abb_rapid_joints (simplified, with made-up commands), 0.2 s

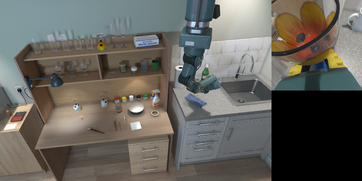R joints 30 -17 47 55 50 -91 83, 354 -46 1039, 32 70 -64, 91 -42 0, 8. Torso joints 603. Base. Camera -1199 -52 2132, 75 30 -58, 34 -94 -5
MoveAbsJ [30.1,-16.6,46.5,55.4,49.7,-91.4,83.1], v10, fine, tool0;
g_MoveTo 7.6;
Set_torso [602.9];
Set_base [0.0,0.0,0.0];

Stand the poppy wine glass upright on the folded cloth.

MoveAbsJ [30.3,-7.5,38.1,47.0,49.3,-86.0,76.9], v300, fine, tool0;
g_MoveTo 2.4;
